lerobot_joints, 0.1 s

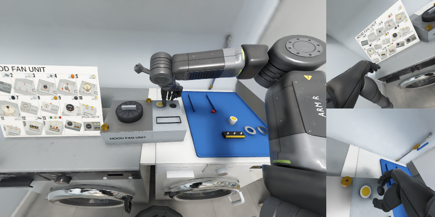R joints 128 36 -112 108 79 -95 114, 515 -204 124, 0 0 -100, 67 -75 0, 43, tips 15 18 124, 24 76 125, 7 76 125, -9 40 65, -22 40 59. L joints 125 100 -76 124 97 -92 20, 332 422 204, 0 0 -100, -100 9 0, 96, tips 15 12 123, 21 -106 124, 4 -106 125, -13 -107 122, -28 -104 102. Torso joints 205. Base. Head -20 35. Camera 141 -28 446, 69 -28 -67, -34 -94 5
{"right_j1.pos": 128.4, "right_j2.pos": 35.9, "right_j3.pos": -112.4, "right_j4.pos": 107.7, "right_j5.pos": 78.8, "right_j6.pos": -95.4, "right_j7.pos": 114.5, "right_grip.pos": 45, "right_thumb_x.pos": 15.2, "right_thumb_y.pos": 17.7, "right_thumb_z.pos": 124.3, "right_index_x.pos": 23.9, "right_index_y.pos": 76.0, "right_index_z.pos": 125.1, "right_middle_x.pos": 6.6, "right_middle_y.pos": 76.3, "right_middle_z.pos": 125.2, "right_ring_x.pos": -9.5, "right_ring_y.pos": 39.8, "right_ring_z.pos": 64.9, "right_little_x.pos": -21.7, "right_little_y.pos": 39.8, "right_little_z.pos": 58.8, "left_j1.pos": 124.8, "left_j2.pos": 100.1, "left_j3.pos": -75.6, "left_j4.pos": 123.7, "left_j5.pos": 97.0, "left_j6.pos": -91.8, "left_j7.pos": 19.9, "left_grip.pos": 100, "left_thumb_x.pos": 15.1, "left_thumb_y.pos": 12.0, "left_thumb_z.pos": 123.1, "left_index_x.pos": 21.1, "left_index_y.pos": -105.7, "left_index_z.pos": 124.2, "left_middle_x.pos": 4.0, "left_middle_y.pos": -106.2, "left_middle_z.pos": 125.3, "left_ring_x.pos": -12.5, "left_ring_y.pos": -106.9, "left_ring_z.pos": 121.5, "left_little_x.pos": -28.1, "left_little_y.pos": -104.4, "left_little_z.pos": 102.2, "t1.pos": 204.8, "forward.pos": 0.0, "left.pos": 0.0, "turn_left.pos": 0.0, "pan.pos": -20.1, "tilt.pos": 35.0}

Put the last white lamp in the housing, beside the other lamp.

{"right_j1.pos": 130.6, "right_j2.pos": 45.4, "right_j3.pos": -114.8, "right_j4.pos": 114.3, "right_j5.pos": 76.4, "right_j6.pos": -95.5, "right_j7.pos": 112.8, "right_grip.pos": 45, "right_thumb_x.pos": 15.3, "right_thumb_y.pos": 17.4, "right_thumb_z.pos": 124.3, "right_index_x.pos": 23.9, "right_index_y.pos": 76.1, "right_index_z.pos": 125.1, "right_middle_x.pos": 6.6, "right_middle_y.pos": 76.4, "right_middle_z.pos": 125.1, "right_ring_x.pos": -10.4, "right_ring_y.pos": 39.8, "right_ring_z.pos": 66.3, "right_little_x.pos": -21.2, "right_little_y.pos": 39.3, "right_little_z.pos": 59.3, "left_j1.pos": 124.8, "left_j2.pos": 100.1, "left_j3.pos": -75.6, "left_j4.pos": 123.7, "left_j5.pos": 97.0, "left_j6.pos": -91.9, "left_j7.pos": 19.9, "left_grip.pos": 100, "left_thumb_x.pos": 15.1, "left_thumb_y.pos": 12.0, "left_thumb_z.pos": 123.1, "left_index_x.pos": 21.1, "left_index_y.pos": -105.6, "left_index_z.pos": 124.2, "left_middle_x.pos": 4.0, "left_middle_y.pos": -106.2, "left_middle_z.pos": 125.3, "left_ring_x.pos": -12.5, "left_ring_y.pos": -106.9, "left_ring_z.pos": 121.5, "left_little_x.pos": -28.1, "left_little_y.pos": -104.4, "left_little_z.pos": 102.2, "t1.pos": 204.5, "forward.pos": 0.0, "left.pos": 0.0, "turn_left.pos": 0.0, "pan.pos": -20.0, "tilt.pos": 35.0}
